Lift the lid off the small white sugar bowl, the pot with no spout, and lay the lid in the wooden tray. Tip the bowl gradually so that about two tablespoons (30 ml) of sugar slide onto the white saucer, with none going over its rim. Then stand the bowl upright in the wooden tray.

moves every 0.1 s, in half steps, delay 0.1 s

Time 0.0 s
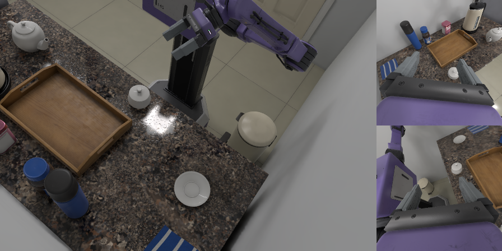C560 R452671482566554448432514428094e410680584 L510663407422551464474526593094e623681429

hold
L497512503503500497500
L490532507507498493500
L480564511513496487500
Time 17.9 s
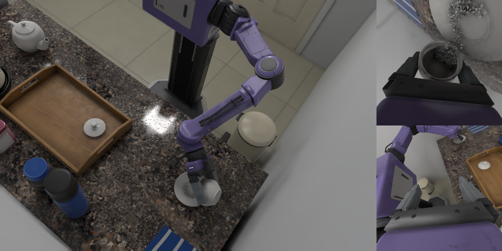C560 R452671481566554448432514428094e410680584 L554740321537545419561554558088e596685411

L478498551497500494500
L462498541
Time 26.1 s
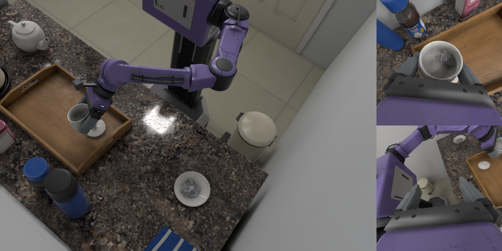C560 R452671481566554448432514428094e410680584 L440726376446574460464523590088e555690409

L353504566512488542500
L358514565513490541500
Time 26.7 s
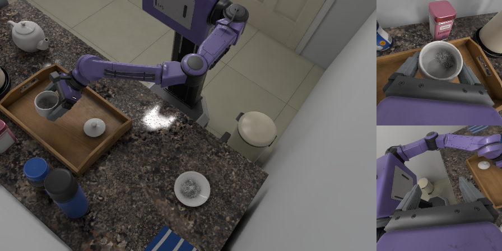C560 R452671482566554448432514428094e410680584 L410733389430560462454502589088e534700419

L490594504500498506500
L499572501
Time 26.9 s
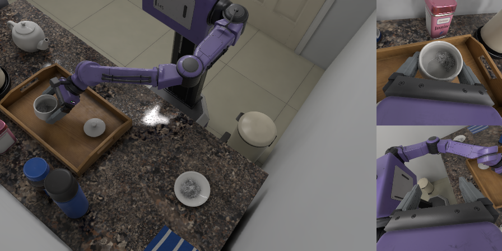C560 R452671482566554448432514428094e410680584 L408741390428558461452500588088e531705421

L500542500
hold
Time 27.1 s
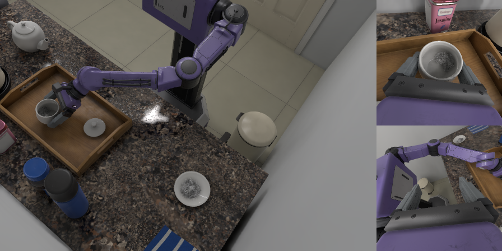C560 R452671481566554448432514428094e410680584 L408747390428557461452500588088e530708422

L501508501
hold
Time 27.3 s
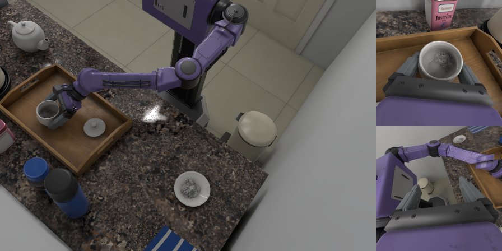C560 R452671482566554448432514428094e410680584 L407748390428557461452500588088e530710423

hold
hold
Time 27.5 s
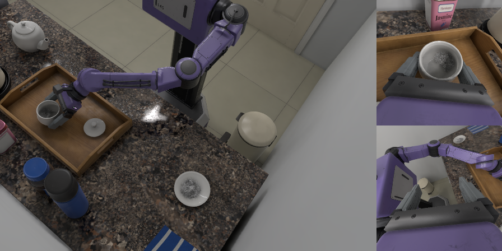C560 R452671482566554448432514428094e410680584 L408748390428557461452500588088e530710423

L500500500
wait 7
L500500500500500500510
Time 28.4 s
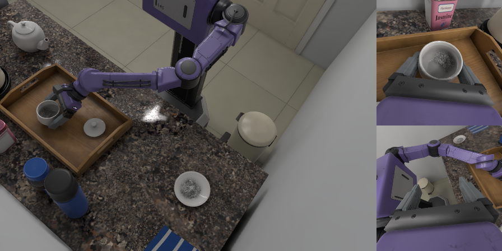C560 R452671482566554448432514428094e410680584 L408748390428557461452500588088e530710423

hold
hold
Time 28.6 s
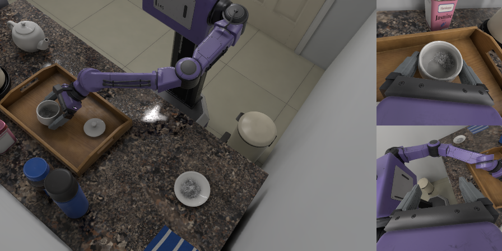C560 R452671482566554448432514428094e410680584 L408748390428557461452500588094e530710423

L506492503
L516478507
L526460511
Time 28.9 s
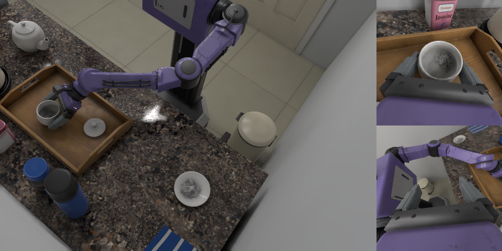C560 R452671482566554448432514428094e410680584 L407748390428557461452500588094e530710423

L537444517
L544430524
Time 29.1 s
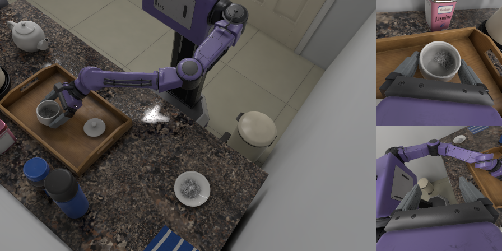C560 R452671482566554448432514428094e410680584 L409746391428557461452500588094e532709421

L553416527
L557410531
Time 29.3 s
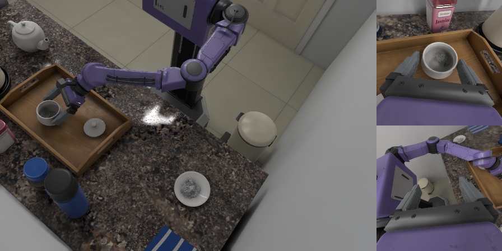C560 R452671482567554448432514428094e410680584 L412741393428557461452500588094e536706418

L560408531
L553418529
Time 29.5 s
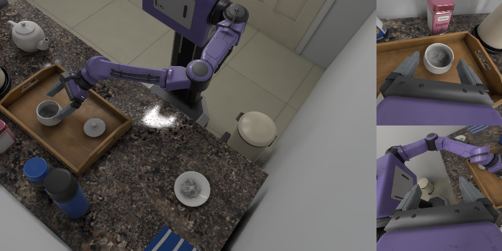C560 R452671482567554448432514428094e410680584 L415736394428557461452500588094e540703415

L544434524
L528456517
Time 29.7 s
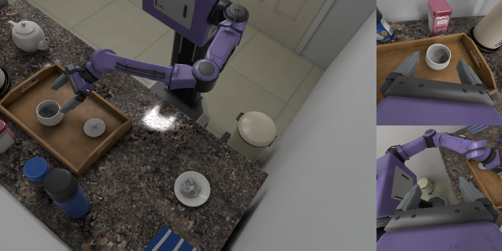C560 R452671482567554448432514428094e410680584 L421728397428557461452500588094e544699413

hold
hold
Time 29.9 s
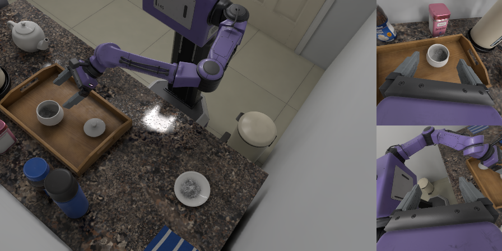C560 R452671482567554448432514428094e410680584 L423724399428557461452500588094e547697412

hold
hold
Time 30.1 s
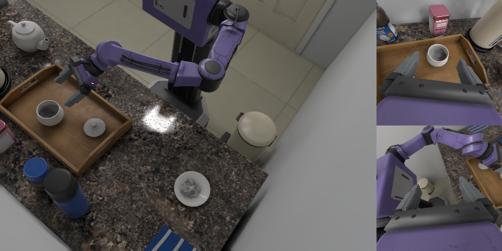C560 R452671482566554448432514428094e410680584 L424722399428557461452500588094e547696412

hold
hold
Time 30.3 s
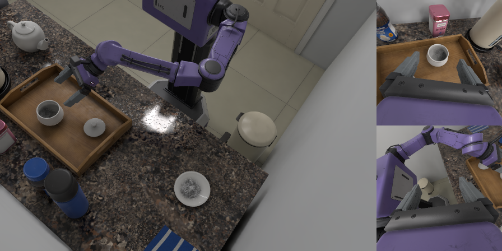C560 R452671482566554448432514428094e410680584 L424722399428557461452500588094e547696412

hold
hold
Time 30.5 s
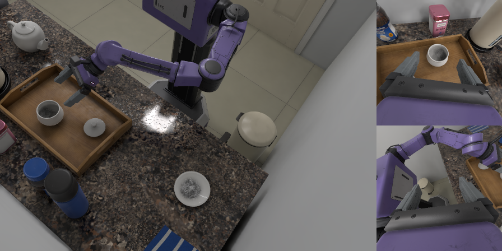C560 R452671482566554448432514428094e410680584 L424722399428557461452500588094e547696412

hold
hold
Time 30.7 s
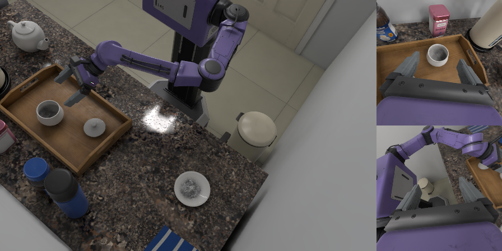C560 R452671482566554448432514428094e410680584 L424722399428557461452500588094e547696412

hold
hold
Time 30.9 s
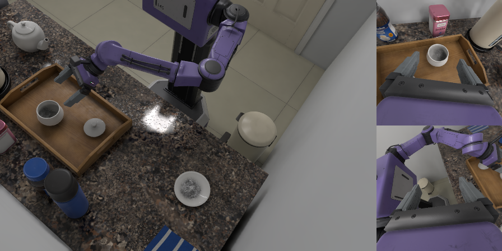C560 R452671482566554448432514428094e410680584 L424722399428557461452500588094e547696412

done
